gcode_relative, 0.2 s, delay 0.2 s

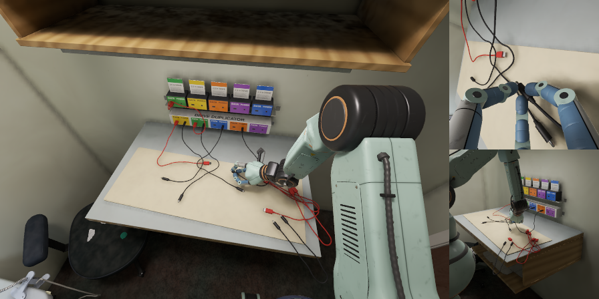R 490 232 874, 33 69 -65, -27 -59 -76, 11, tips 0 -19 147, 12 3 145, -9 2 143. Base. Head 8 50. Camera 46 221 1555, 64 9 -77, 14 -99 0

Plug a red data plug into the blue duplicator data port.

G91 G1 X0.0 Y0.0 Z0.9 A0.0 B0.0 C0.0 S0.0
